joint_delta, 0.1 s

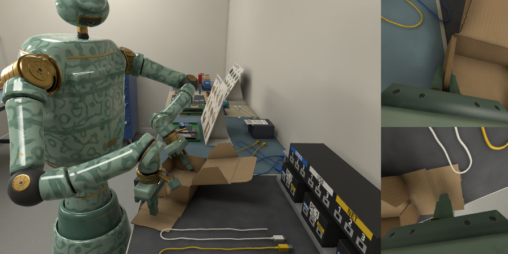R joints 34 35 -36 107 96 -127 87, 430 -213 833, 0 13 -99, 0 -99 -13, 0. L joints 78 29 -113 119 50 -97 139, 435 101 828, 60 0 -80, 1 -100 1, 9. Torso joints 327. Base. Camera 748 -819 1340, -30 89 -34, 94 33 2

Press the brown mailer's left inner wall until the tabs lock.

R502545504496494488481501 L487498490483468514502498
